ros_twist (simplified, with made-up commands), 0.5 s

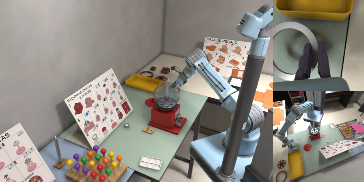R 728 -2 54, 37 53 -76, 81 -58 -1, 12. Base. Camera -616 843 918, 80 -33 -50, -38 -92 0

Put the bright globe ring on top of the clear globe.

twist: {linear: {x: -0.046, y: 0.044, z: 0.235}, angular: {x: 0.00, y: 0.00, z: 0.34}}
gripper: {position: 0.000}
cmd_vel: {linear: {x: 0.000, y: 0.000}, angular: {z: 0.000}}
